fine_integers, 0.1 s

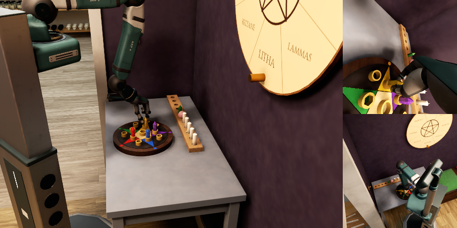R 404 -139 72, -2 -32 -95, 100 4 -3, 5, tips 17 33 125, 16 61 126, 7 45 63. Base. Camera -519 -1061 782, 68 57 -46, 64 -77 1
40392,-13870,7163,20076,21056,-3637,540,1680,3263,12497,1601,6121,12610,686,4485,6296,0,0,0

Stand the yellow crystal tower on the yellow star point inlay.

40420,-13860,7119,20072,21084,-3619,1225,1628,2710,12445,1554,6663,12553,684,4386,6440,-26,0,3
